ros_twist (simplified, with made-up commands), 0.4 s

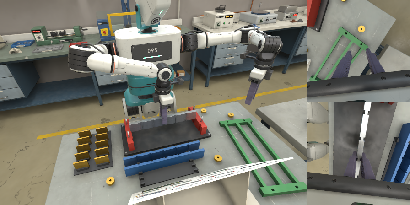R 352 -4 904, 1 0 -100, 100 1 1, 14. L 408 410 981, -1 0 -100, -59 81 0, 46. Base. Camera 951 -176 1464, -79 17 -59, 24 97 -4

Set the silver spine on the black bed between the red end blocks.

right_twist: {linear: {x: 0.000, y: 0.000, z: -0.069}, angular: {x: 0.00, y: 0.00, z: 0.00}}
right_gripper: {position: 0.000}
left_twist: {linear: {x: 0.000, y: 0.000, z: 0.000}, angular: {x: 0.00, y: 0.00, z: 0.00}}
left_gripper: {position: 0.046}
cmd_vel: {linear: {x: 0.000, y: 0.000}, angular: {z: 0.000}}
